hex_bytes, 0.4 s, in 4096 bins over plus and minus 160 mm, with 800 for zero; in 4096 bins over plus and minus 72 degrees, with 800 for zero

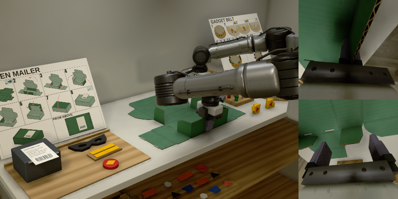R 234 585 1525, 0 100 0, -65 0 76, 90. L 251 651 1310, -1 100 1, 65 1 -76, 3. Base. Camera 673, 1 38 93, 100 -2 0

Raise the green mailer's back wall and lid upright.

7FB7DE9D48008008000BE800800800800800800FFF800800800
